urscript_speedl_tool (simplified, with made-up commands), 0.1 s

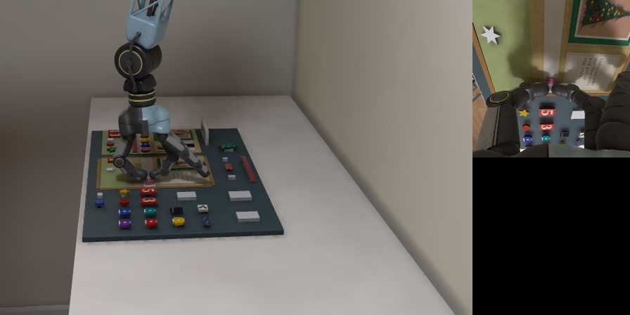R -179 664 1664, 7 100 1, 99 -7 14, 3, tips 0 -16 159, 30 121 160, 0 10 160, -30 125 157. Camera 1542, 1 34 94, 100 -3 0

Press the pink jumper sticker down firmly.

speedl(in_tool([0.001, 0.000, 0.009, 0.00, 0.00, 0.00]), a=5)
rq_move(255)
set_thumb([0.000, 0.012, -0.004])
set_index([0.000, 0.000, 0.000])
set_middle([0.000, 0.000, 0.000])
set_ring([0.000, 0.000, 0.000])
